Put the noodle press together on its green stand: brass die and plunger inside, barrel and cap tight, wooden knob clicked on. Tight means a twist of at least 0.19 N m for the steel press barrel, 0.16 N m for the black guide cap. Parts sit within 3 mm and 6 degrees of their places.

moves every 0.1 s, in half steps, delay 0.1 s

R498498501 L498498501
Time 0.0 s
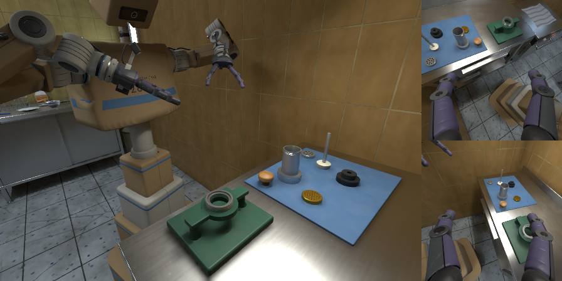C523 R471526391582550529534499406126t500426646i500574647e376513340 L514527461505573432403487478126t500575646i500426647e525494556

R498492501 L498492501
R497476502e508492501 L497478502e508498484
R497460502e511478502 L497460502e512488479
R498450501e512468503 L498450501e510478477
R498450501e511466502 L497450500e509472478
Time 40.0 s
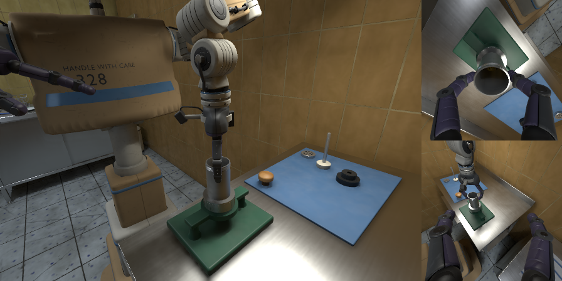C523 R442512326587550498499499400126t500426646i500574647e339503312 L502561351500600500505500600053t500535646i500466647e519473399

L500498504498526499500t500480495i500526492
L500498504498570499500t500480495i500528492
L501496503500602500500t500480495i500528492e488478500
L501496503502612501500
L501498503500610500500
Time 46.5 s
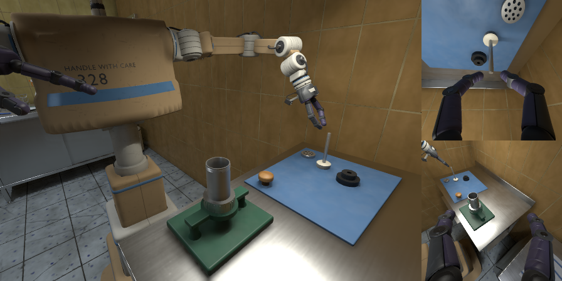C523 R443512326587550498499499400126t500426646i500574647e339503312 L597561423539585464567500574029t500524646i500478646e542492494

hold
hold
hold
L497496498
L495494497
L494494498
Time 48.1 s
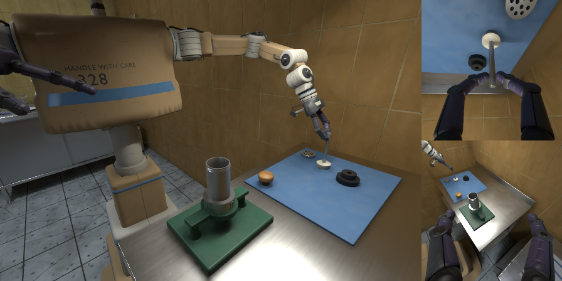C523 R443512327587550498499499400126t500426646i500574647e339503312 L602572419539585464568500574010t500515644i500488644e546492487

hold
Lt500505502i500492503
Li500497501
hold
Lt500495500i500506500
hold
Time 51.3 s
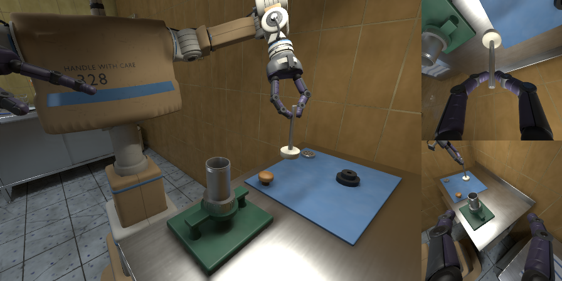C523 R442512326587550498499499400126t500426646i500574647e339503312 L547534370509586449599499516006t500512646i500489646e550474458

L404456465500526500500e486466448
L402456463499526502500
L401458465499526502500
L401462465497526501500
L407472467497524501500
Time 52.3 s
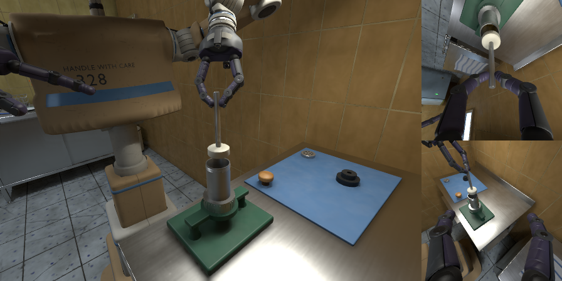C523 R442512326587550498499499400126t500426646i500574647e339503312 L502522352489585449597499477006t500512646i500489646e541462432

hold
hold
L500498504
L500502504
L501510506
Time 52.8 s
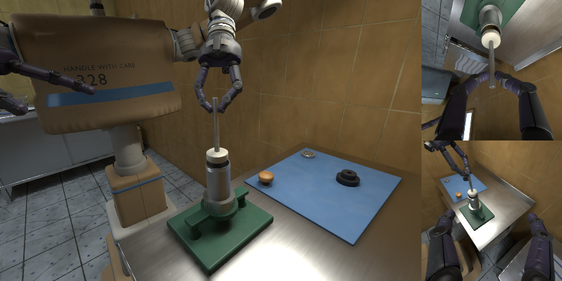C523 R442512326587550498499499400126t500426646i500574647e339503312 L502524352488585448597500477006t500512646i500489646e541462432

L501514506
L501514506
L500512504
L498512503
L498516503
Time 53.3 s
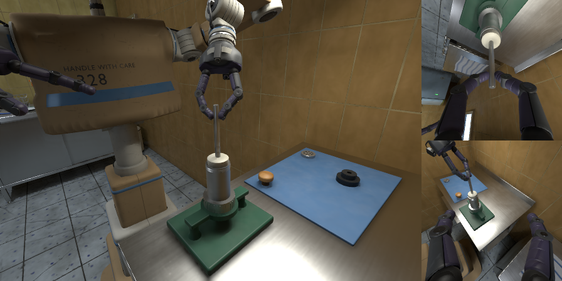C523 R442512326587550498499499400126t500426646i500574647e339503312 L502528352488585448597500477006t500512646i500489646e542465432

L501518503
L501530503
L500548504
L501558503
L501560503
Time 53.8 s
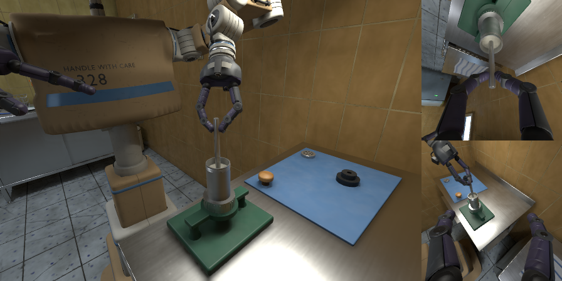C523 R442512326587550498499499400126t500426646i500574647e339503312 L502535352488585448597500477006t500512646i500489646e543470430

L498552503
L500540504
L500522504
hold
hold
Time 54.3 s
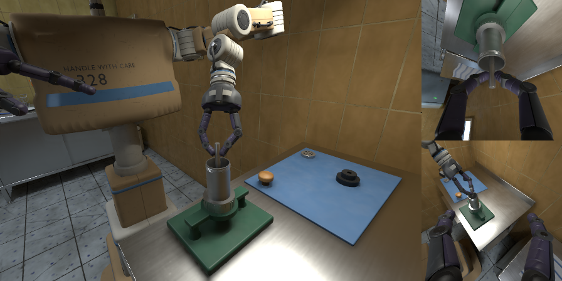C523 R442512326587550498499499400126t500426646i500574647e339503312 L502550352488585448597500477006t500512646i500489646e544478429

L499498502
hold
Lt500494497i500510496
L500496504t500499500i500501500
Lt500502500i500498500
L500496504t500504500i500496500
L500494504t500510499i500489499
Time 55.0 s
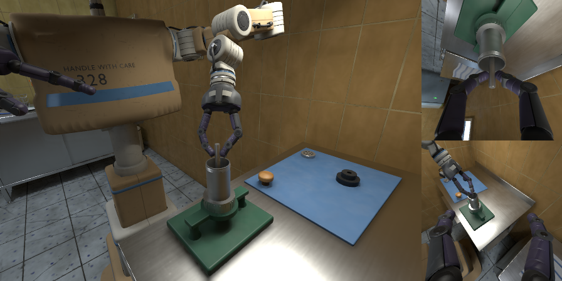C523 R442512326587550498499499400126t500426646i500574647e339503312 L502550352488585448597500477011t500514646i500487647e545478429

Lt500516500i500484500
L500488507t500511500i500488500
L502472511e499478509
L505456518
L510444525500498500500
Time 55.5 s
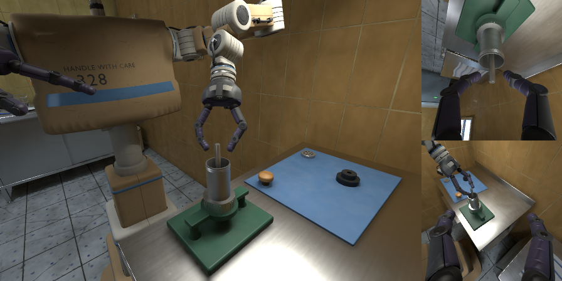C523 R442512326587550498499499400126t500426646i500574647e339503312 L503546354488585448597500478040t500529646i500473647e545476430

L522454528500494500500t500510500i500489500
L541474529503490499500
L565498525503484499500i500492500
L586520525503476499500
L603536525501472498500
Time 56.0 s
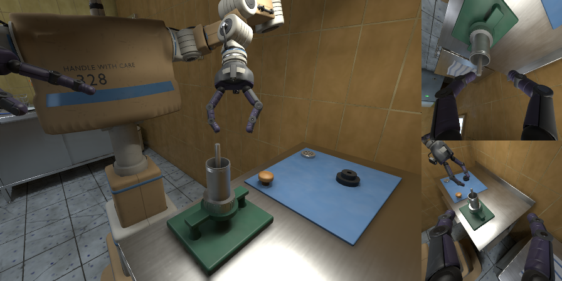C523 R442512326587550498499499400126t500426646i500574647e339503312 L514539360494585448599500487059t500538646i500463647e547472440

L609540527501470498500e517532551
L611540531498468499500e511526550
L612542533498466499500
L609540534498466499500
L608542539499466497500
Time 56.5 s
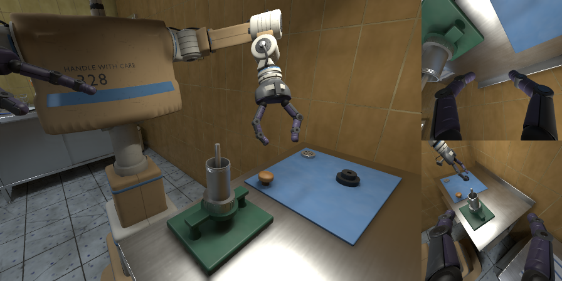C523 R442512326587550498499499400126t500426646i500574647e339503312 L544551368509585449599500516060t500539646i500463647e551480454

L608544546498464496500
L604544550497464498500
L600546555498464499500
L600546559498464499500e498516525
L594546560498466499500
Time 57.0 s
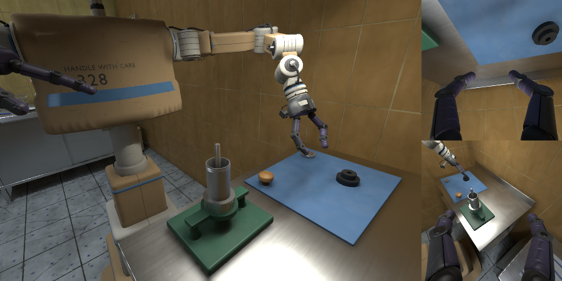C523 R442512327587550498499499400126t500426646i500574647e339503312 L573564381525585453588500547060t500539646i500463647e551488465

L594546565497464498500
L588546563497466498500
L585548559497466498500
L570542543496474495500
L546536517498486496500
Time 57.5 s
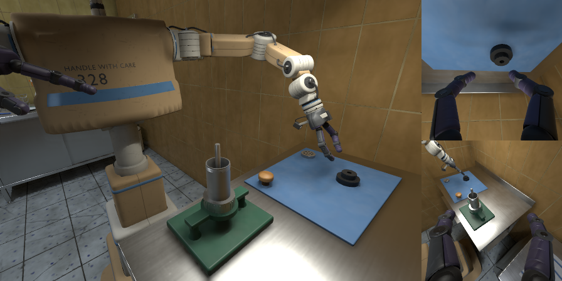C523 R442512327587550498499499400126t500426646i500574647e339503312 L597576396538584461571500570060t500539646i500463647e551493470

L522524500498494499500
L505508496
hold
hold
hold
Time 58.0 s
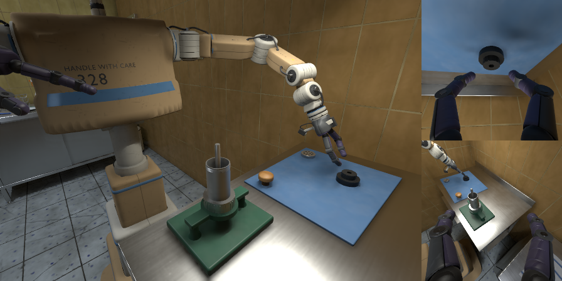C523 R443512327587550498499499400126t500426646i500574647e339503312 L604582399542583463566500575060t500539646i500463647e551496468

L502510494t500498500i500503500
L509524487t500494500i500509499
L516534482t500498500i500503500
L519538481t500492499i500510498
L516532486t500499500i500498500
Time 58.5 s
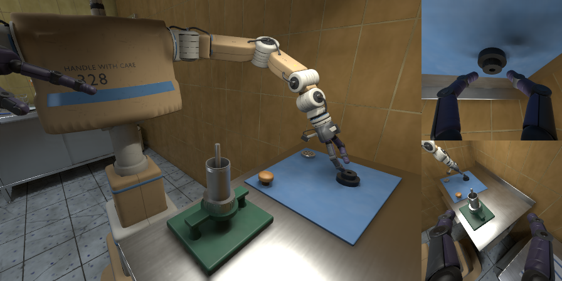C523 R443512326587550498499499400126t500426646i500574647e339503312 L607589395541583463566501575051t500535646i500468646e551499462

L511522490t500501500
L503510495i500495501
hold
hold
hold
hold
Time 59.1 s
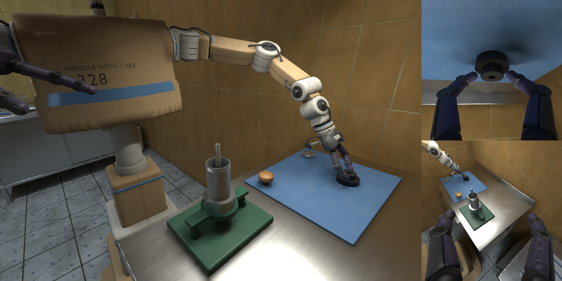C523 R442512326587550498499499400126t500426646i500574647e339503312 L609593393542583463566501575052t500535646i500466646e551503456

hold
L499496502
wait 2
Lt500495500i500505500
L499498502
Li500505500
Lt500496500i500505500
Lt500496500i500505500
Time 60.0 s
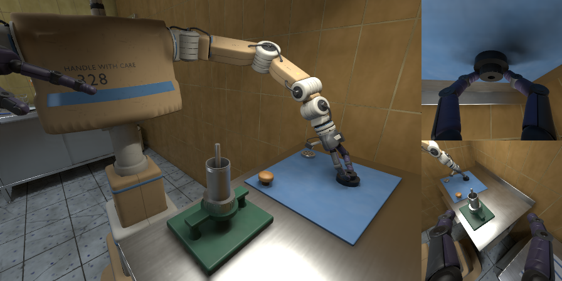C523 R442512326587550498499499400126t500426646i500574647e339503312 L610594393542583463566500575042t500530646i500471647e551504456

Lt500496500i500505500
Lt500499500i500503499
Lt500495499i500509498
L497494501t500490497i500515495
L496490500t500489497i500516495
L491474496501502498500t500488497i500517495
L480456490501504498500e503472509
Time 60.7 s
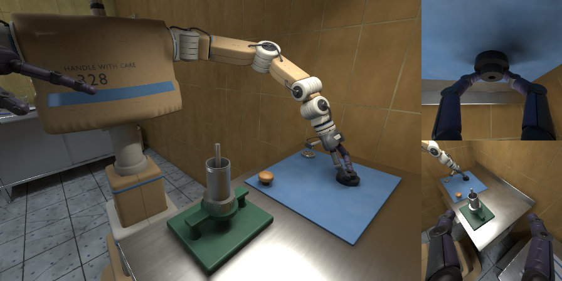C523 R443512326587550498499499400126t500426646i500574647e339503312 L609593393542583463566500575036t500527646i500474646e551503456

L457440475500508500500e505462510
L434434462502514501500
L422432455502518501500
L420436451502520501500
L416438449499520502500
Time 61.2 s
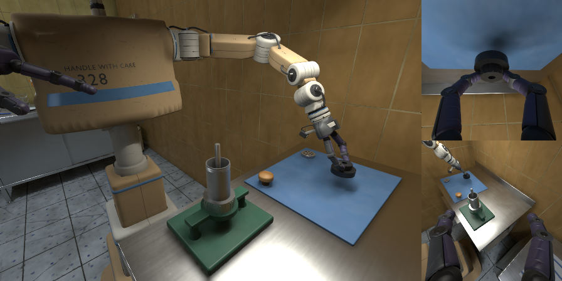C523 R443512327587550498499499400126t500426646i500574647e339503312 L599581387539583460572499569036t500527646i500474646e552495460

L415440448499520502500
L414440452500520500500e502474478
L413442454502520501500e498466470
L408442458502520501500
L408444462502518501500
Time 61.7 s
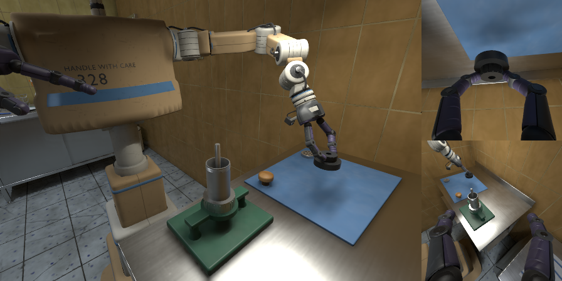C523 R442512326587550498499499400126t500426646i500574647e339503312 L575564372531583453584500554036t500527646i500474646e552487458

L407442464499518502500
L406444468499518502500
L404444472502520501500
L403446473502518501500
L401446477500518500500e485460453
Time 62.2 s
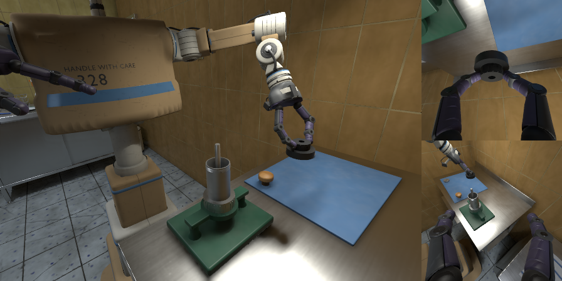C523 R442512326587550498499499400126t500426646i500574647e339503312 L551550363522583449592500539036t500527646i500474646e551480450

L401446480500518500500e481456452
L400446481502518501500e477456450
L401450484502518501500e472460447
L399452483499518502500e470460450
L400458481499518502500
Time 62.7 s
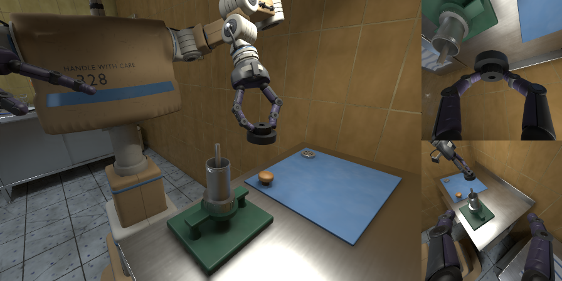C523 R442512326587550498499499400126t500426646i500574647e339503312 L524536357514583446597499524036t500527646i500474646e545469437

L411476483500514500500
L423494486500512500500
L450514492
L474526495
L493520500
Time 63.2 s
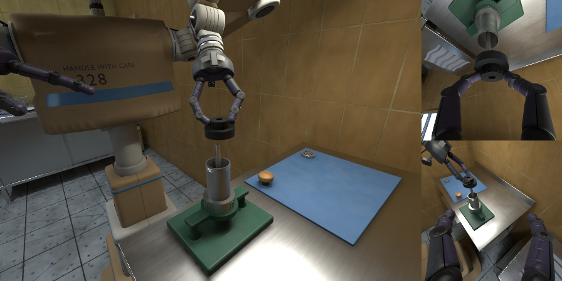C523 R442512326587550498499499400126t500426646i500574647e339503312 L503532352508583445599499512036t500527646i500474646e537463424

hold
L500498504
hold
L501500503
L501510503
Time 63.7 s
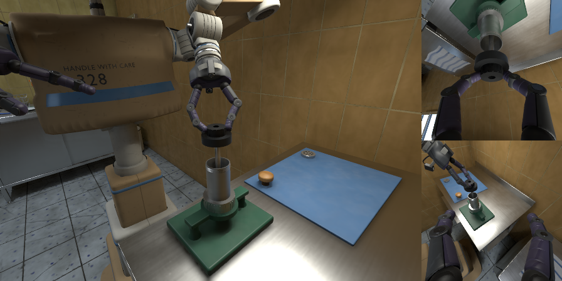C523 R442512326587550498499499400126t500426646i500574647e339503312 L502535352507583445599499512036t500527646i500474646e537464422

L500522504
L500524504
L501520503
L500518504
L500518504
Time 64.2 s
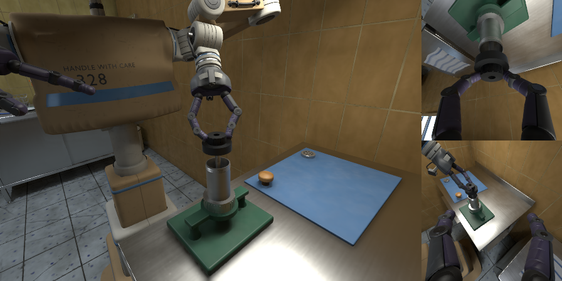C523 R442512326587550498499499400126t500426646i500574647e339503312 L502540352507583445599500512036t500527646i500474646e538468421

L501526503
L500530500
L499528502
L500520504e499512494
L500510504
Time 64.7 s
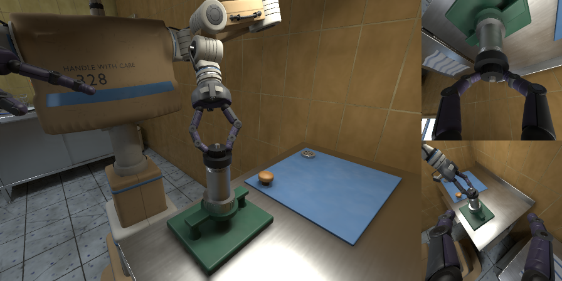C523 R442512326587550498499499400126t500426646i500574647e339503312 L502548352507583445599500512036t500527646i500474646e538473419

hold
hold
hold
L499498502514538478500t500482494i500525491
L500496500528578456500t500476491i500533486
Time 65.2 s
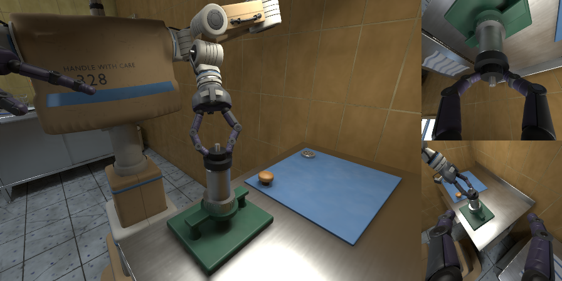C523 R442512326587550498499499400126t500426646i500574647e339503312 L502549352507583445600498509035t500527646i500475646e538474419

L498496499531596451500t500475490i500533486
L501496498530598453500i500531488e472470477
L503498499530600457500i500529490
L504500498529604462500t500473489
L507504497529606466500t500482493i500531487
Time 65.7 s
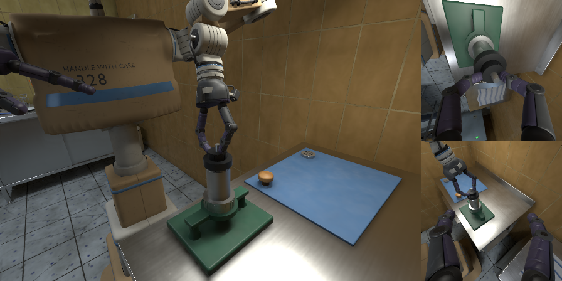C523 R442512327587550498499499400126t500426646i500574647e339503312 L501548352503594467561472426026t500520644i500478645e533467415

L507504497527608472500
L505504496527608480500e453478465
L505506496529608485500t500484494i500534485
L504506498528610490500
L504508498526608493500t500487496i500537482
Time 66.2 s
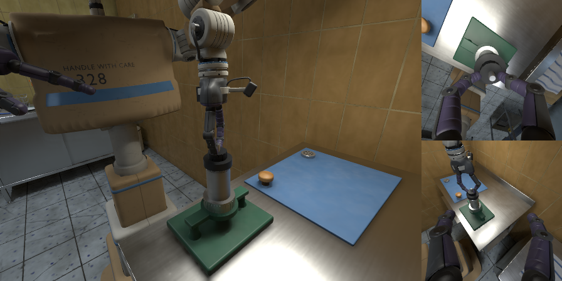C523 R442512326587550498499499400126t500426646i500574647e339503312 L501548351500599490464490407027t500518642i500474647e522461407

L503510499516610494500t500486495i500536483
L503510502506612494500
L503510502502610494500
L504510500502610494500t500487496
L503510499502610494500t500494499i500527488
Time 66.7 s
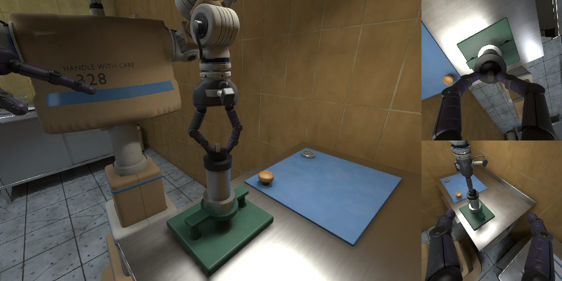C523 R442512327587550498499499400126t500426646i500574647e339503312 L501548352498600499402498482028t500517641i500473648e514457404

L501510498500602493500t500507503i500508496e478496490
L501510498500566493500t500517505i500494499
L498510499499526494500t500518505i500491499
Lt500520505i500490500
Lt500522505i500495500
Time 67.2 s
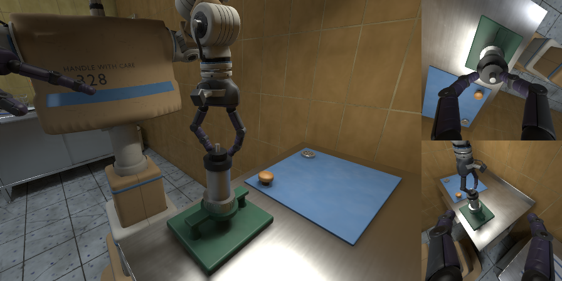C523 R442512326587550498499499400126t500426646i500574647e339503312 L502547351499600500408499540035t500522642i500470646e511454403

Lt500524505
L495514508501492498500t500526504
L495514508501450498500t500527504
L496514507501404498500
L500500504498384499500t500495500
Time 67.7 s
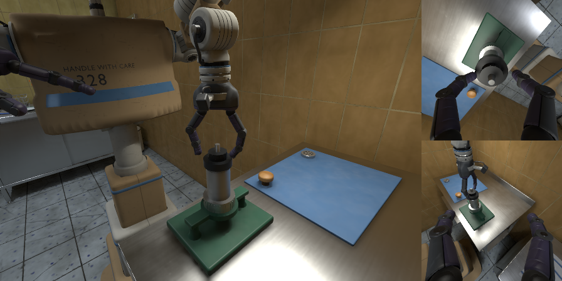C523 R442512326587550498499499400126t500426646i500574647e339503312 L502549351499600500403499526064t500545647i500465646e511455403

L500498504498382499500t500487499
L501498506500380500500t500488499
L501498503500378500500
L501498503500378500500
L500498504500380500500t500499500e502512494
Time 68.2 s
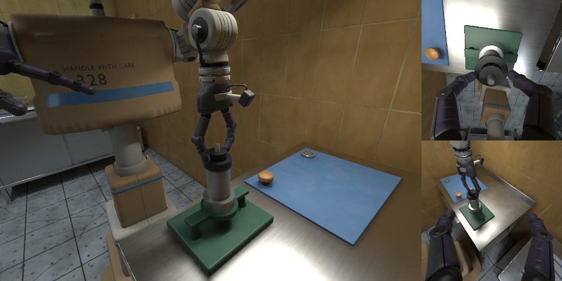C523 R442512326587550498499499400126t500426646i500574647e339503312 L502549351500600500442500418055t500536646i500465646e516462402

L500498504500378500500
L500496504500380500500e496504495
L501498503500378500500e492498497
L501498503500382500500e493500496
L500498504500380500500e497502498
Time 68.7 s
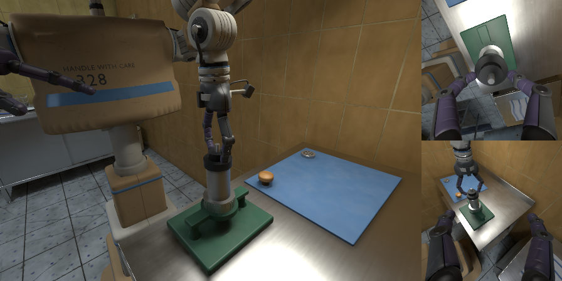C523 R442512326587550498499499400126t500426646i500574647e339503312 L502549351500600500549500413054t500536646i500465646e516463402

L501498506500380500500e497500498
L501498506499376502500e499502497
L501498503499378502500e499504497
L501498503500378500500e495502497
L500498504500378500500e495502497
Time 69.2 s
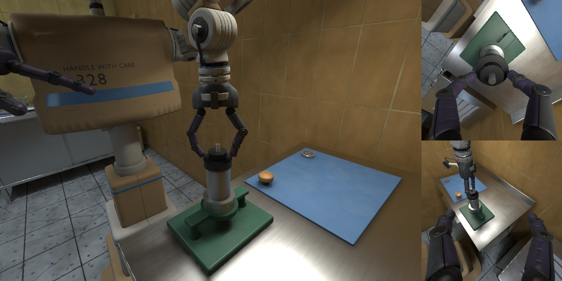C523 R442512326587550498499499400126t500426646i500574647e339503312 L502549351500600500600500505054t500536646i500465646e517463402

L500498504500376500500e497502498
L500498504499378502500t500495500i500505500e497500498
L501498503499378502500e498500499
L502498504499382502500t500495500i500505500e499504497
L500498504500382500500t500495500i500505500e499504497
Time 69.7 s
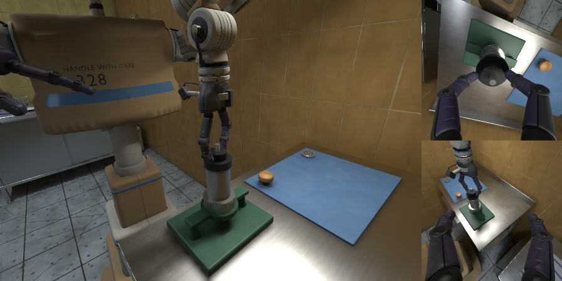C523 R442512326587550498499499400126t500426646i500574647e339503312 L502549351500600500537500593046t500531646i500469646e516463402

L500498504500386500500t500495500i500505500
L501498503500430500500t500498500i500505500e499506497
L501498503499474502500t500501500i500501500
Lt500491497i500512497
Lt500481494i500524492
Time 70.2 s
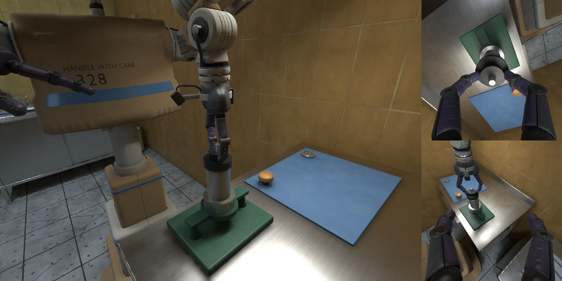C523 R442512326587550498499499400126t500426646i500574647e339503312 L502549351500600500473500596039t500529646i500473647e516464402

Lt500474490i500533485
Li500532486
L501498506t500475490i500533485
Lt500475491
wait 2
L502498504501550498500
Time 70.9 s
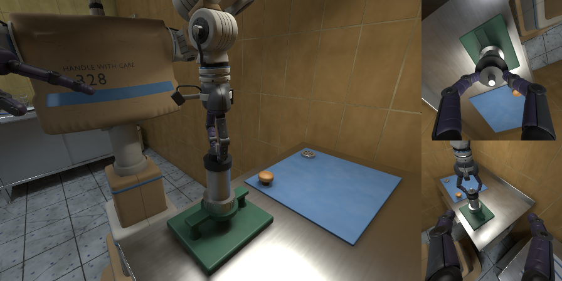C523 R442512326587550498499499400126t500426646i500574647e339503312 L502549351500600500473500596034t500525645i500475646e517464402

L502498504499600497500
L502498504498618499500
L502498504500620500500e485478502
L502498504500620500500
L502498504500620500500
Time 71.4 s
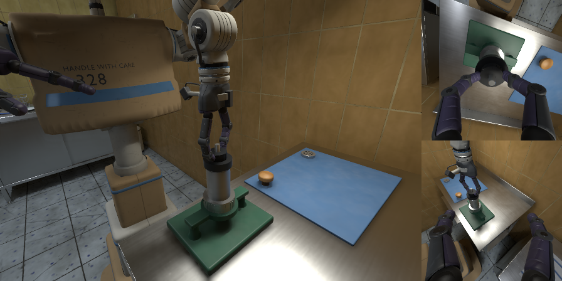C523 R442512326587550498499499400126t500426646i500574647e339503312 L502550351500600499551500586034t500525646i500475646e515460402

L501498503500620500500
L501498503501620498500e488494497
L501498503498620499500
L501498503500620500500e497502498
L501498503500620500500e498504496
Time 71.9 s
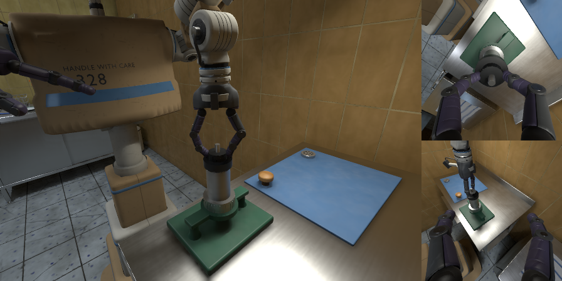C523 R442512326587550498499499400126t500426646i500574647e339503312 L502550351500600499598500480034t500525646i500475646e512456403

L501498503500622500500e498504496
L500498504498620499500e498502496
L500498504498620499500e498504496
L500498504500620500500e499506497
L500498504500620500500e498504496
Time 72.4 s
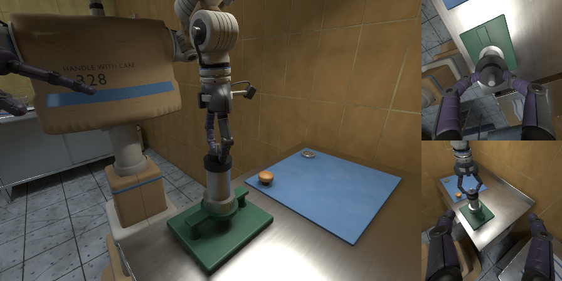C523 R442512326587550498499499400126t500426646i500574647e339503312 L502550351500600500525500403034t500525646i500475646e512456403

L500498504500622500500e496502495
L500498504498620499500e498502496
L500498504498620499500e499504497
L500498504500622500500e498504496
L500498504500620500500e496502495
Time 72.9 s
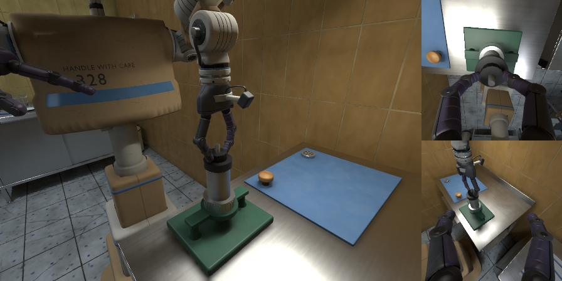C523 R442512326587550498499499400126t500426646i500574647e339503312 L502550351500600500423500437034t500525646i500475646e512456403

L501498506500618500500t500482494i500526490e498504496
L501498506500620500500t500494499i500509498
L501498506500612500500t500501500i500499500
L501498506500570500500t500503500i500497500
L501498506500524500500t500505500i500496500
